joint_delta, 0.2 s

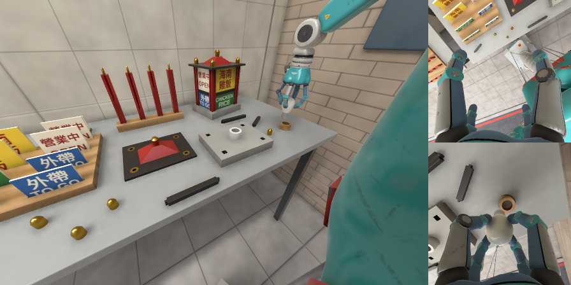R joints 79 104 -117 90 -69 51 -10, 315 -645 113, 1 0 -100, -100 -1 -1, 38, tips 0 -26 123, 26 0 122, 0 25 123, -26 0 122. L joints 119 48 -64 82 -59 115 -19, 399 127 539, 1 0 -100, 0 -100 0, 126, tips 0 73 123, 73 0 123, 0 -73 123, -73 0 123. Torso joints 417. Base. Head -45 35. Camera 139 -62 306, 58 -58 -57, -71 -71 0

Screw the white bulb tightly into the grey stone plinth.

R517506518549459521491485t500514494i481500492m500479490r519500492
